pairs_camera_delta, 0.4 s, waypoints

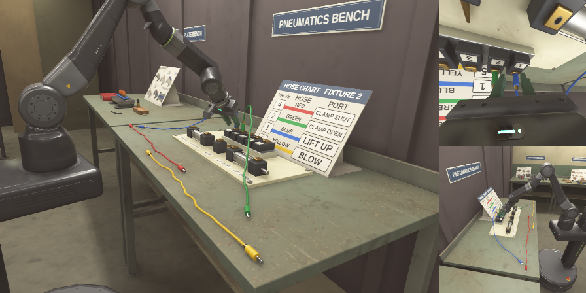R 54 -95 1230, 37 59 72, -80 -19 57, 32. Base. Camera 356, 3 -96 -29

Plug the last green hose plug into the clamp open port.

position x=-9 y=+43 z=-152 rotation rx=-17.6 ry=-12.6 rz=+7.8 | base forward=+0 left=+0 turn_left=+0.0
